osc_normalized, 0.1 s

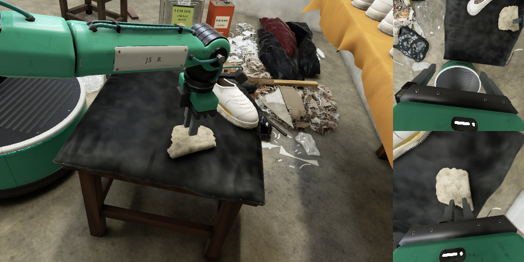R 700 -193 498, 0 0 -100, 55 -83 0, 19. L 494 80 769, 0 0 -100, 0 -100 0, 110. Camera 732 -707 955, -2 74 -67, 97 17 16

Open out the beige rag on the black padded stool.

[0.001, -0.001, -0.055, 0.000, 0.000, 0.000, 0.66, 0.000, 0.000, 0.000, 0.000, 0.000, 0.000, -1.00]
